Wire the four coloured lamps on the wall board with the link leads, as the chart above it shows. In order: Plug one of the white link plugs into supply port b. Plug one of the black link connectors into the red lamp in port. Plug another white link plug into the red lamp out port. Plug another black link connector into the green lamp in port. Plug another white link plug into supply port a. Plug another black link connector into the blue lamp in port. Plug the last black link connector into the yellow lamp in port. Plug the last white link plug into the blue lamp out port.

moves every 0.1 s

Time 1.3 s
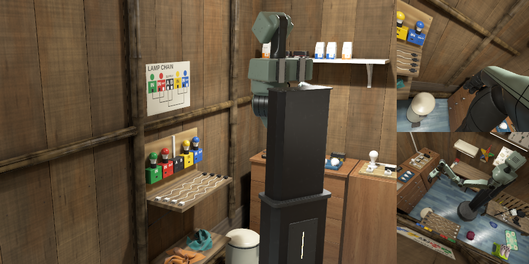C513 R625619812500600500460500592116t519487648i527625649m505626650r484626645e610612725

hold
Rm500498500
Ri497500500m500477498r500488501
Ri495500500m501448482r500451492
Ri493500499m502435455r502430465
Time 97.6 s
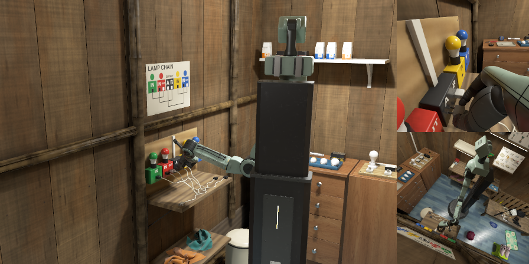C513 R472678805449578535559502581009t519536649i521574651m508554577r487552568e564651726

R493501503497504502500t501513496i502486496
R492501504497505502500t502516496i503483495m500500499r500500499
R491501504497505502500t503518495i503481493
R492501504496505502500t505520494i504478492
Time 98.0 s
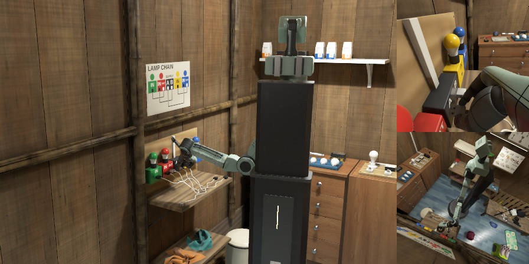C513 R470678806449579535564507576008t516537648i521574651m508554576r487552568e560649728

R491501505497504502500t506522493i504476491
R490501505497504502500t507524492i504474490
R490502505497504503500t508524492
R490502505497504503500t507523493i504475491
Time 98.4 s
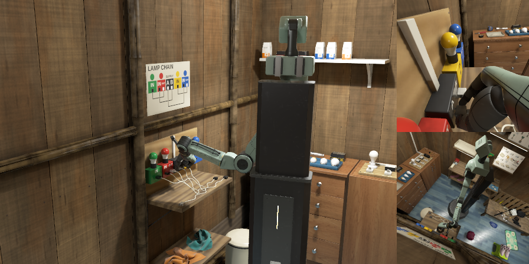C513 R468678807449579535569513571007t514538648i521574650m508554576r487552567e556647730

R492502503497504502500
R493502502498503502500
R497501501501497500500
R500501499505491497500
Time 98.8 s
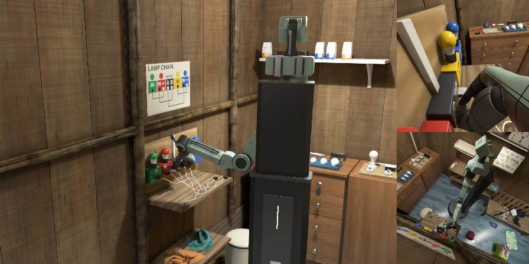C513 R468678807449579535570515569007t513538648i521574650m508554576r487552567e556646731

R502501498507490496500
R503500498506491496500
hold
hold
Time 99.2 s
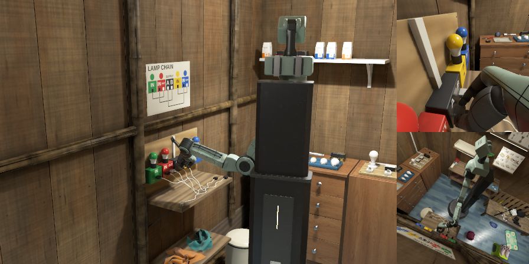C513 R469678806449579535562506578008t517537648i521574651m508553576r487552567e560649728

Rt503524492m500501500
hold
Rt502518494i504481493
Rt501506498i501493498m500499500
Rt500499500i500501500
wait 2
Rt500499500i500501500
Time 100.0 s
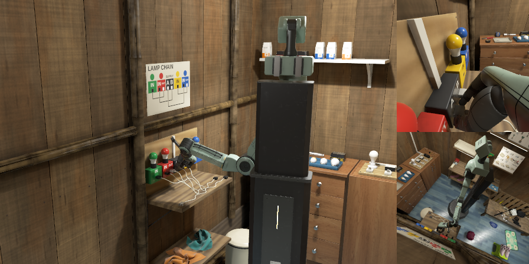C513 R469678806449579535562506578011t517535649i521576651m508553576r487552567e560649728

Rt500497500i499502500
Rt501495500i499505499m500500502r500499503
Rt501497500i499504499m500499509r500499506
Rt502500500i500502499m500500507r500499506
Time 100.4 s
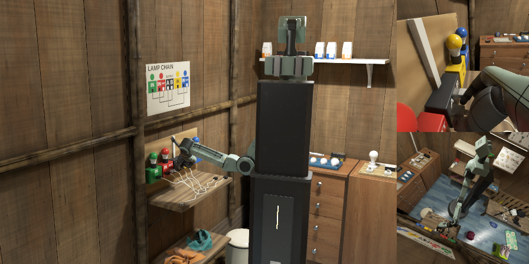C513 R469678806449579535562506578016t518531649i520581650m508552581r487551572e560649728

Rm500500504r500499507
Ri500499500m500498505r500499506
Rm500498505r500498505
hold
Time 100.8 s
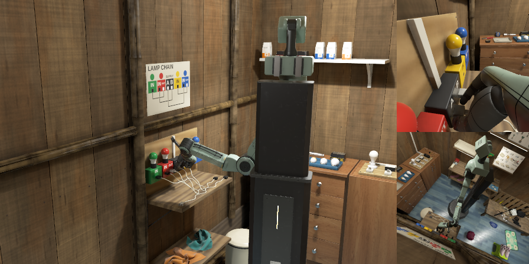C513 R469678806449579535562506578014t519533649i520580650m509551586r487549578e560649728

Rm499501502
R501499499r500500501
R505494496m500501502
R511488493500499500500m500501502
R517485493501496497500
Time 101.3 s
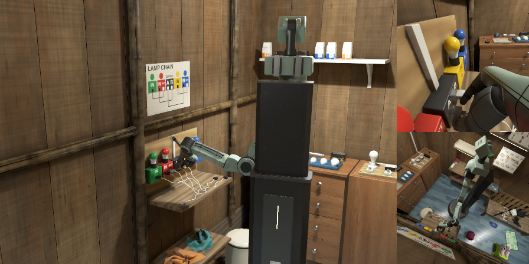C513 R471675805449579534562506578015t519533649i520580650m508552589r487548580e562650727

R522486495502494493500
R522489499503491490500
R521493502503488488500
R520495504504487488500
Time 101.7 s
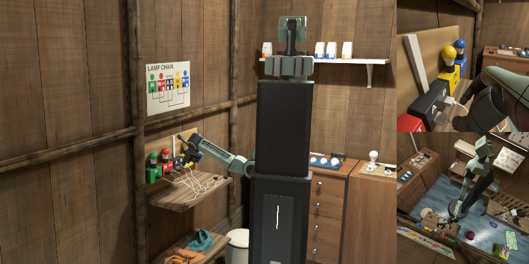C513 R481670804456584531550495586015t519533649i520580650m508552590r487548580e569654725

R520496505504488488500
R520498506504488487500
R519498508504488487500
R519499509503488487500
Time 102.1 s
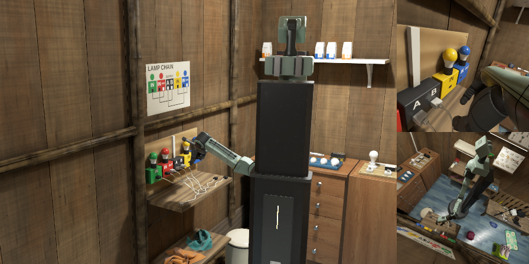C513 R490670806467590529531482593015t519533649i520580650m508552590r487548580e576656725

R518500510503487488500
R518501511504487488500
R518501511504488487500
R517501511504488487500
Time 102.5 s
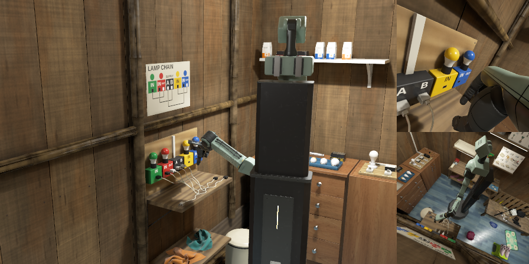C513 R499670811479594528507473596015t519533649i520580650m508552590r487548580e581657725

R517502512504488488500
R517502513504488488500
R517503513503487487500
R517504512503487487500
